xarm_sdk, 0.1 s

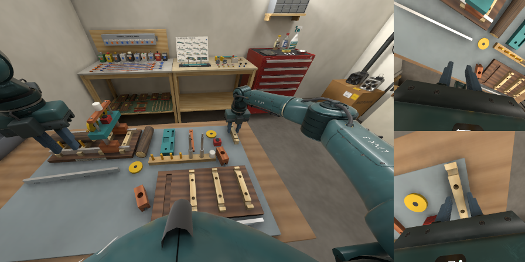R 611 -253 42, -1 0 -100, -2 -100 0, 36. L 379 321 242, 0 0 -100, 23 -97 0, 30. Base. Camera 112 -8 511, 73 -7 -67, -10 -100 0
right.set_servo_cartesian([610.6, -252.9, 41.6, 180.0, 0.3, -1.2])
right.set_gripper_position(275)
left.set_servo_cartesian([378.7, 321.0, 241.6, -179.8, 0.2, 13.4])
left.set_gripper_position(229)
base.move(0.0, 0.0, 0.0)

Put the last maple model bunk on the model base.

right.set_servo_cartesian([610.6, -252.9, 34.6, 180.0, 0.2, -1.2])
left.set_servo_cartesian([378.5, 321.1, 241.7, -179.8, 0.2, 13.4])
